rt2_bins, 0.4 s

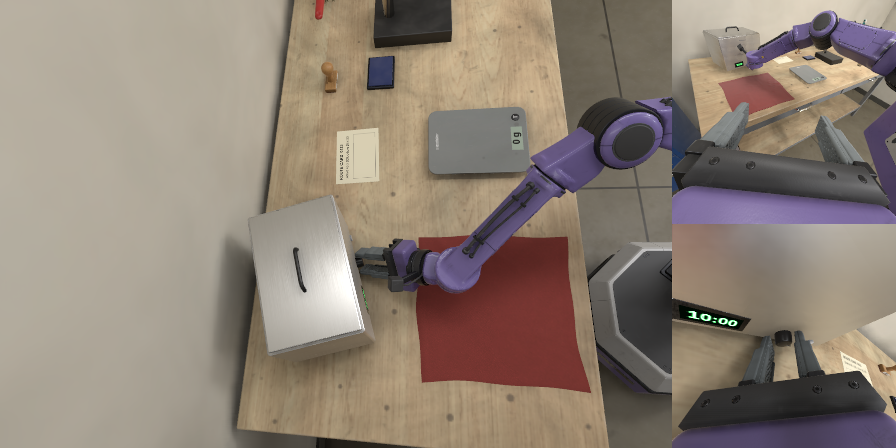R 690 -623 34, 48 -76 -44, -34 -62 70, 31. L 351 -10 251, 17 -93 -32, -98 -16 -8, 94. Camera 776 -348 937, -10 -39 -92, -74 64 -19

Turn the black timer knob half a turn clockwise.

0 128 128 128 128 128 129 218 128 128 128 128 128 128 0
